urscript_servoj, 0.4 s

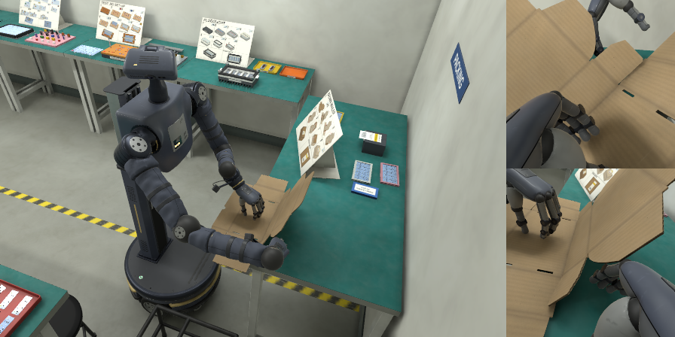R joints 54 22 -21 46 75 -101 -63, 591 -225 851, -32 15 -94, 26 96 7, 91, tips 15 -6 124, 21 100 125, 4 100 125, -13 101 122, -28 99 105. L joints 20 10 -55 115 -11 -78 43, 467 -48 829, 24 -9 -97, -93 27 -25, 38, tips 14 -9 126, 21 -62 126, 4 -63 125, -12 -63 122, -28 -65 109. Torso joints 672. Base. Camera 774 -1026 1956, -23 73 -65, 94 34 5
servoj([0.9385, 0.3851, -0.3677, 0.8055, 1.3170, -1.7610, -1.0998]) # right
rq_move(13) # right
set_thumb([0.015, -0.006, 0.124]) # right
set_index([0.021, 0.100, 0.125]) # right
set_middle([0.004, 0.100, 0.125]) # right
set_ring([-0.013, 0.101, 0.122]) # right
set_little([-0.028, 0.099, 0.105]) # right
servoj([0.3565, 0.1713, -0.9593, 1.9987, -0.1862, -1.3679, 0.7479]) # left
rq_move(153) # left
set_thumb([0.014, -0.009, 0.126]) # left
set_index([0.021, -0.062, 0.126]) # left
set_middle([0.004, -0.063, 0.125]) # left
set_ring([-0.012, -0.063, 0.122]) # left
set_little([-0.028, -0.065, 0.109]) # left
set_torso([0.672])
set_base([0.000, 0.000, 0.0000])

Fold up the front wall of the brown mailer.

servoj([0.8561, 0.4949, -0.3129, 0.9625, 1.3543, -1.7808, -1.1916]) # right
rq_move(29) # right
set_thumb([0.015, -0.004, 0.124]) # right
set_index([0.021, 0.097, 0.126]) # right
set_middle([0.004, 0.097, 0.125]) # right
set_ring([-0.013, 0.097, 0.122]) # right
set_little([-0.028, 0.100, 0.105]) # right
servoj([0.3094, 0.2953, -0.7274, 2.2379, 0.1104, -1.5637, 0.7392]) # left
rq_move(140) # left
set_thumb([0.015, -0.010, 0.125]) # left
set_index([0.021, -0.064, 0.124]) # left
set_middle([0.004, -0.067, 0.125]) # left
set_ring([-0.012, -0.069, 0.122]) # left
set_little([-0.028, -0.071, 0.109]) # left
set_base([0.000, 0.000, -0.0003])
